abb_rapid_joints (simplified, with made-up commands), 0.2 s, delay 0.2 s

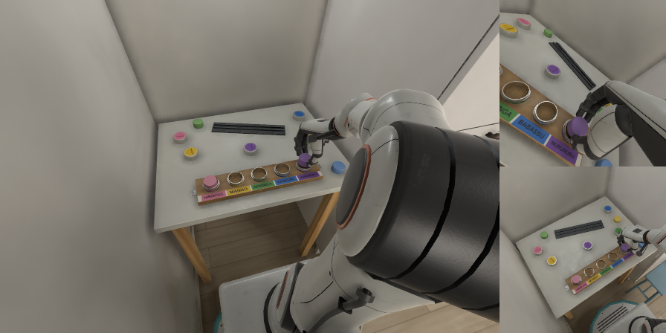R joints 37 -7 127 28 44 -77, 486 -199 73, -1 0 -100, 100 4 -1, 39, tips 22 36 176, 34 97 178, 8 96 177, -15 60 80, -32 59 73. Torso joints 417. Camera 17 136 622, 65 -17 -74, -25 -97 0
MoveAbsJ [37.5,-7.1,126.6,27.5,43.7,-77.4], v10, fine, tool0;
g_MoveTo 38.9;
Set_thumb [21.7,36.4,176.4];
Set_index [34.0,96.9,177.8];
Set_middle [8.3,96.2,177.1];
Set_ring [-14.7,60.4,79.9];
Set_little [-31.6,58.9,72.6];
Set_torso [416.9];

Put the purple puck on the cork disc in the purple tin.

MoveAbsJ [37.6,-5.7,128.0,30.8,41.2,-80.0], v80, fine, tool0;
Set_thumb [21.7,35.3,176.4];
Set_index [33.9,98.0,177.8];
Set_middle [8.2,97.2,177.1];
Set_ring [-14.7,60.4,78.9];
Set_little [-30.6,58.8,73.1];
